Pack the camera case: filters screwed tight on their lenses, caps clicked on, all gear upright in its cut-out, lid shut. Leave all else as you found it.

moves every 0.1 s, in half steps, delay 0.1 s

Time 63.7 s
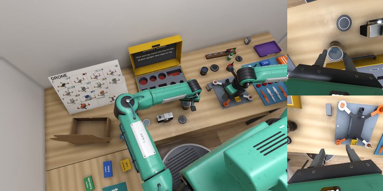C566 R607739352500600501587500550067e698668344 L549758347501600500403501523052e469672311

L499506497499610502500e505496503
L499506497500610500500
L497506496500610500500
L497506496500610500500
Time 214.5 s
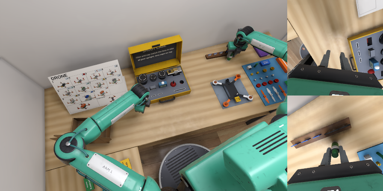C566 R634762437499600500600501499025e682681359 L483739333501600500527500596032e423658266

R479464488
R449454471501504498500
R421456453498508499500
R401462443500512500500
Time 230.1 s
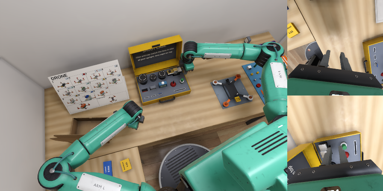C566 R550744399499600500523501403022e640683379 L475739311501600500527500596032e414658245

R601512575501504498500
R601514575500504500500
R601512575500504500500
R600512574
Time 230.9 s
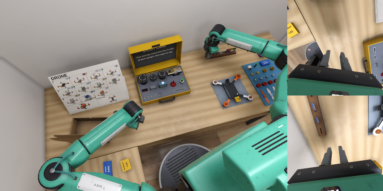C566 R592750432500600499519500402022e662682371 L475739311501600500527500596032e414658245

R590528567503502499500
R574536553
R549538537
R522536515
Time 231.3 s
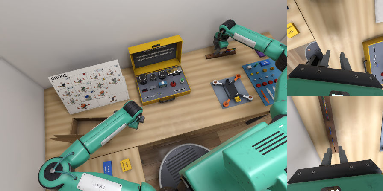C566 R610757446500600500518500402022e664684370 L475739311501600500527500596032e414658245

R504526502
R497510496
hold
hold
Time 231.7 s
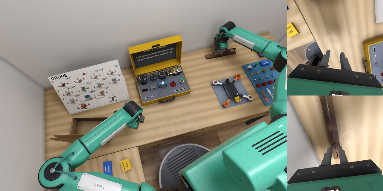C566 R611762447500600500518500402022e662686371 L475739311501600500527500596032e414658245

hold
hold
hold
R497496496
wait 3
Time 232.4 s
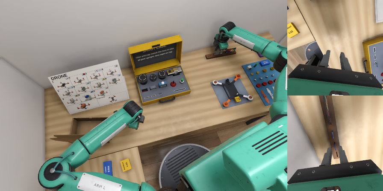C566 R611761447500600500518500402022e662686371 L475739311501600500527500596032e415658245

R499506497
R499516497
R499520497
R501516498
R501510498
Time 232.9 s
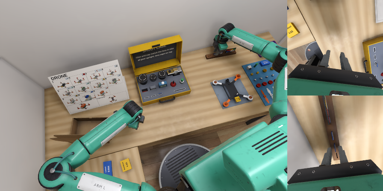C566 R611765447500600500518500402022e662687371 L475739311501600500527500596032e415658245

R499506497
R499502497
hold
R501498498500500500478
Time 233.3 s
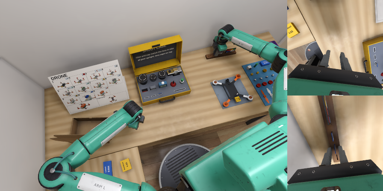C566 R611767447500600500518500402022e661688371 L475739311501600500527500596032e415658245

hold
R499498497
hold
hold
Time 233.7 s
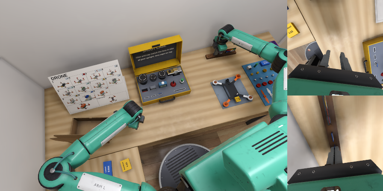C566 R611767447500600500518500402001e661688371 L475739311501600500527500596032e414658245

hold
R499482497
R499464497
R496446494
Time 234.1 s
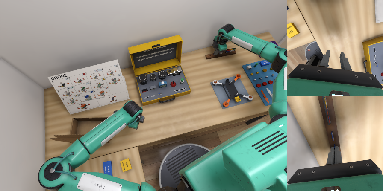C566 R611765447500600500518500402001e661688371 L475739311501600500527500596032e414658245

R486438487
R457442466
R422450445
R403462429500498500500e484486510
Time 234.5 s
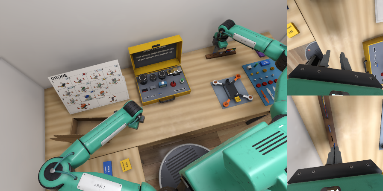C566 R605754442500600500518500402001e664684370 L475739311501600500527500596032e414658245

R397470424
R396476421500498500500
R396480421
R397480424500498500500
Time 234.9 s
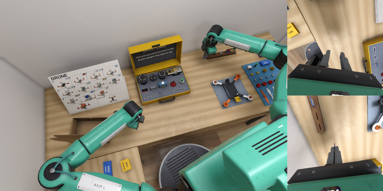C566 R583748427500600501519501402001e660682372 L475739311501600500527500596032e415658245

R395482423
R396482421499496502500
R396482421e431496523
R395482423e425494522
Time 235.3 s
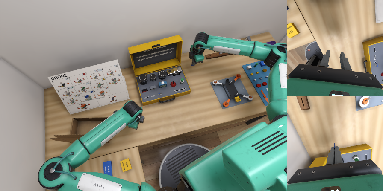C566 R561744411500600501521501402001e650683376 L475739311501600500527500596032e415658245

R395482423498498499500e415500519
R397482424498496499500
R398482422
R398482422
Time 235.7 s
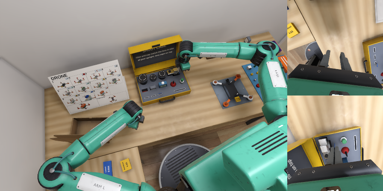C566 R539741395500600500523500403001e634682380 L475739311501600500527500596032e415658245

R397480424499496502500
R395484423
R398490422502498501500
R399504425
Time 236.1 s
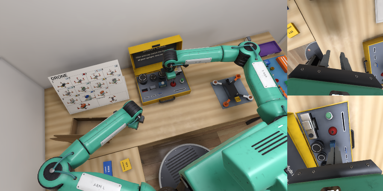C566 R517738379500600500525500403001e614682381 L475739311501600500527500596032e415658245

R404522427500498500500
R424550441
R447568459
R475562479
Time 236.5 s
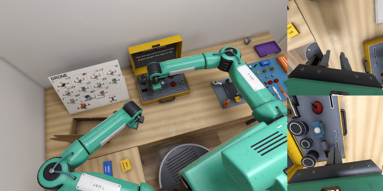C566 R498745365501600501525500403001e593685377 L474739311501600500527500596032e415658245

R493542492
R501520498
hold
R504498500
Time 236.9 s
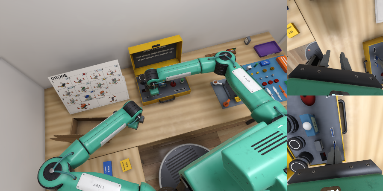C566 R496753363500600501525500403001e589691374 L474739311501600500527500596032e415658245

hold
hold
R504500500
R506504501
R506510501
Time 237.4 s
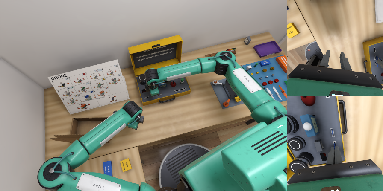C566 R496753363500600501525501403001e589691374 L474739311501600500527500596032e414658245

R505514498
R504518497
R501520498
R503518499
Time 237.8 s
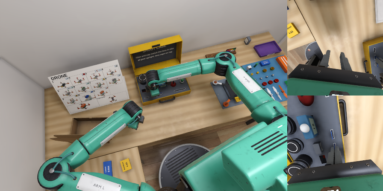C566 R497757363500600501525500403001e589692374 L474739311501600500527500596032e414658245

R503514499
R503508499
hold
hold
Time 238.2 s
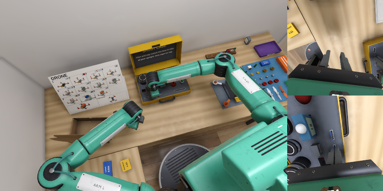C566 R497759363500600501525501403001e589694374 L474739311501600500527500596032e414658245

R503500499500500500512
hold
hold
hold
R503486499
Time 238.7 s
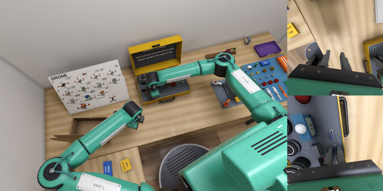C566 R497760363500600501525500403013e589694374 L474739311501600500527500596032e414658245

R502470501
R510446507502500501509
R526422515
R551418531
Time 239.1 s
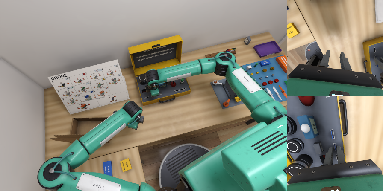C566 R497754364500600501525501403014e590691375 L474739311501600500527500596032e415658245

R581436552
R603464567498502499500
R609484573
R609500573
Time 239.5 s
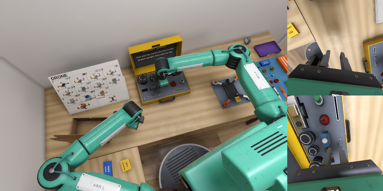C566 R512741374500600501525501403022e606684380 L474739311501600500527500596032e414658245

R609508573500502500500
R610512571
R609512573500504500500
R609510573e590492488
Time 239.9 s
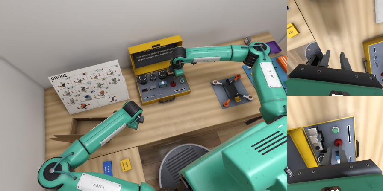C566 R535742390499600501524501403022e628684380 L475739311501600500527500596032e414658245

R609510573e580492485
R609510573501502498500e578492482
R609510573500504500500
R608510572500504500500
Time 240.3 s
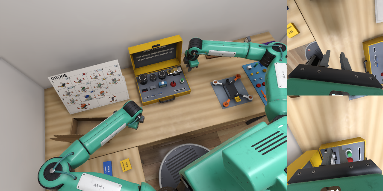C566 R558745405500600501522501402022e647682377 L475739311501600500527500596032e414658245

R608510570
R608512572501502498500
R609512573
R608512572500502500500
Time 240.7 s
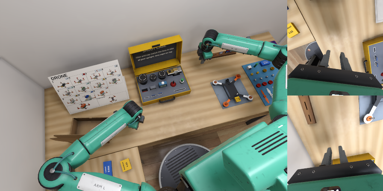C566 R581748421500600500520500402022e660682372 L475739311501600500527500596032e414658245

R608510570502504501500
R608514570
R608518572e509498495
R599526566
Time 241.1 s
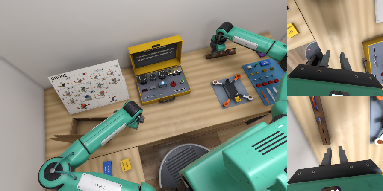C566 R603751436499600500518500402022e668682368 L475739311501600500527500596032e414658245

R582532555501500498500
R554540535
R524536516
R504526500
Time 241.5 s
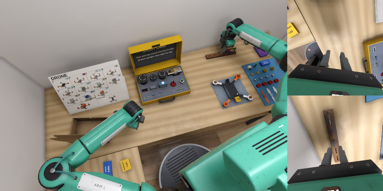C566 R621758449499600500518500402022e667684369 L475739311501600500527500596032e414658245

R497510496
hold
hold
hold
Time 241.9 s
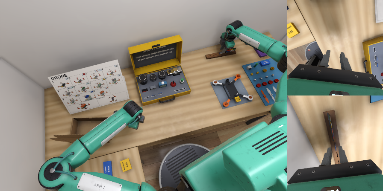C566 R622762449500600500518500402022e666685369 L475739311501600500527500596032e415658245

R499506497
R499514497
R497518496
R497516496
R499512497
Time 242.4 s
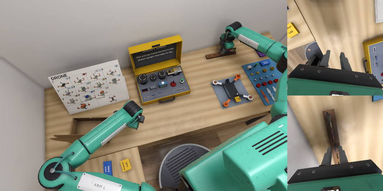C566 R621765449500600500518500402022e665686369 L475739311501600500527500596032e415658245

R501506498
R501502498
hold
hold
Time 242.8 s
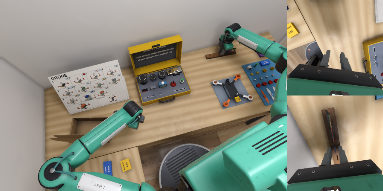C566 R621767449500600500518500402022e665687369 L475739311501600500527500596032e415658245

R500496496500500500478
hold
hold
hold
